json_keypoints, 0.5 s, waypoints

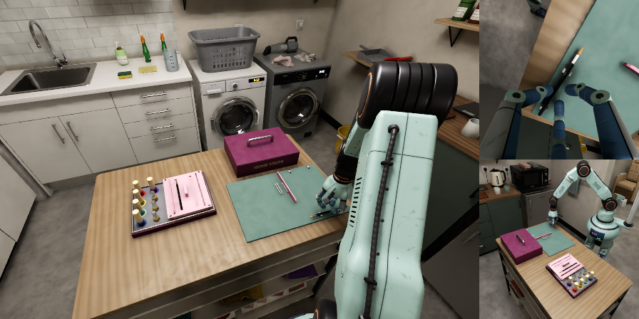R 269 -400 46, 0 0 -100, 96 -29 0, 23, tips 0 -20 147, 17 10 147, -17 10 147. Base. Head -34 41. Camera 39 162 724, 62 -42 -66, -57 -82 0
{"arm": {"points": [269.3, -399.9, 165.6, 248.8, -393.3, 45.5, 290.1, -405.8, 45.6], "thumb": [0.0, -19.8, 146.5], "index": [16.9, 10.0, 146.6], "middle": [-16.7, 9.7, 146.6]}, "base": [0.0, 0.0, 0.000], "head": [-0.601, 0.721]}

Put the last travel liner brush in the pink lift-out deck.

{"arm": {"points": [268.9, -400.1, 147.5, 249.7, -393.9, 27.4, 289.0, -405.9, 27.5], "thumb": [0.0, -17.3, 146.5], "index": [14.9, 8.5, 146.5], "middle": [-14.9, 8.3, 146.6]}, "base": [0.0, 0.1, 0.000]}
